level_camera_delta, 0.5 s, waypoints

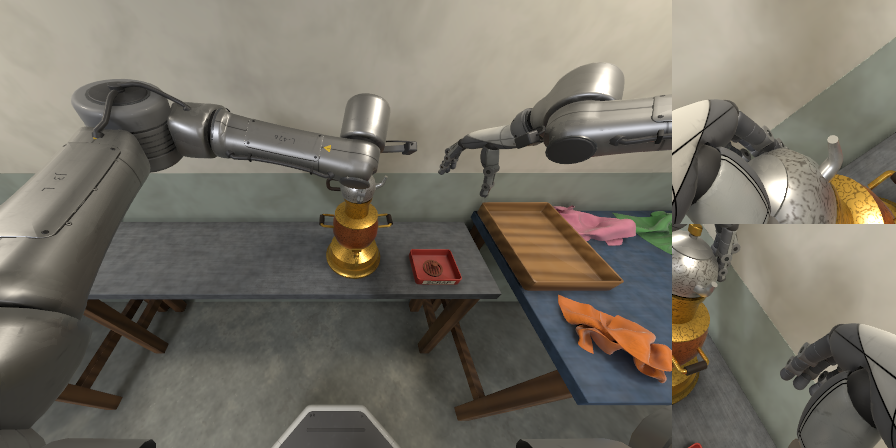R 301 330 463, 0 100 0, -48 0 88, 94, tips 10 -4 134, 25 107 136, 7 106 135, -12 106 131. L 65 372 498, 0 100 0, -1 0 -100, 87, tips 10 0 134, 25 -103 137, 7 -103 136, -11 -102 131. Base. Head 0 46. Camera 683, 0 72 69, 100 0 0

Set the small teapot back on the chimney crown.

R500500500500500500501t500500500i500500500m500500500r500500500 L501507500501500500485t499473500i499506501m500511500 B500500500
